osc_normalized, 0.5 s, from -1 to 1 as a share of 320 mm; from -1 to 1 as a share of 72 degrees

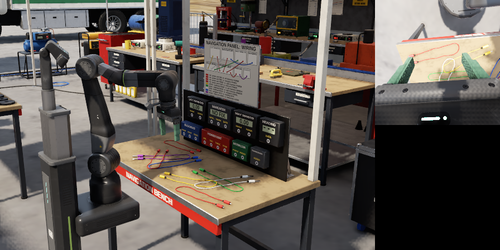R 226 -292 308, 7 0 -100, 0 100 0, 91. Base. Camera -794 -1802 878, 57 77 -28, 81 -59 0

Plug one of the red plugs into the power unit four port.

[0.349, 0.220, -0.026, 0.000, -0.120, -0.001, -0.36, 0.000, 0.000, 0.000]
